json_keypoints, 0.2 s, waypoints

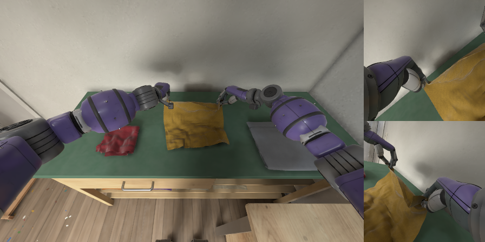R 598 -191 271, 19 41 -89, 78 48 39, 0, tips 16 50 121, 23 56 126, 3 51 124, -13 47 122. L 603 72 289, 36 -7 -93, -91 18 -37, 0, tips 9 -51 120, 18 -52 125, 3 -58 127, -12 -49 121. Base. Head 0 49. Camera 90 0 718, 66 0 -75, 0 -100 0
{"right": {"points": [574.6, -240.5, 377.5, 589.9, -195.8, 266.7, 605.6, -186.1, 274.6], "thumb": [15.6, 50.4, 120.8], "index": [23.2, 55.7, 126.3], "middle": [3.3, 50.7, 124.4], "ring": [-12.7, 47.1, 121.7]}, "left": {"points": [559.5, 80.4, 400.5, 593.9, 74.0, 285.3, 612.1, 70.3, 292.7], "thumb": [9.4, -50.7, 120.0], "index": [18.4, -52.5, 124.7], "middle": [2.5, -57.5, 126.5], "ring": [-12.3, -49.1, 121.4]}, "base": [0.0, 0.0, 0.000], "head": [0.001, 0.851]}

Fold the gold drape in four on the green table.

{"right": {"points": [565.2, -241.3, 377.1, 580.6, -196.9, 266.3, 596.2, -187.2, 274.2], "thumb": [19.1, 70.8, 109.7], "index": [19.2, 34.0, 116.3], "middle": [4.4, 43.3, 120.6], "ring": [-12.7, 47.0, 121.7]}, "left": {"points": [548.6, 80.7, 399.2, 582.9, 73.1, 284.1, 601.1, 69.3, 291.5], "thumb": [18.9, -68.9, 109.4], "index": [19.6, -37.3, 116.9], "middle": [4.6, -46.6, 120.8], "ring": [-12.4, -50.0, 121.4]}, "base": [0.0, 0.4, 0.000]}
